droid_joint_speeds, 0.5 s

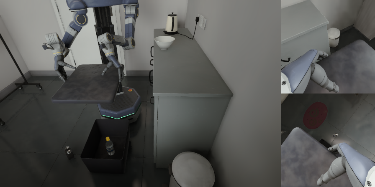R joints 91 44 -65 108 50 -100 114, 422 -396 878, 54 54 -64, -14 -69 -71, 96, tips 15 -12 123, 21 104 125, 4 105 125, -13 107 121, -28 104 102. L joints -34 55 -17 56 -8 -93 109, 564 -151 861, 14 -48 -86, -57 -76 33, 96, tips 15 12 123, 21 -106 124, 4 -106 125, -12 -106 121, -28 -104 102. Torso joints 528. Camera 1431 -327 1353, -74 32 -59, 42 91 -4

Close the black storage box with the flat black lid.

[0.03, -0.01, -0.01, -0.01, 0.00, 0.01, -0.03, 0.09, 0.000, 0.000, 0.000, -0.002, 0.008, -0.002, 0.001, 0.004, 0.001, 0.000, 0.000, 0.000, 0.000, 0.000, 0.000, -0.02, 0.01, 0.00, -0.03, 0.00, 0.02, 0.02, 0.08, 0.000, 0.000, 0.000, 0.000, 0.000, 0.000, 0.000, 0.000, 0.000, -0.001, -0.002, 0.001, 0.000, 0.000, 0.000, 0.000]
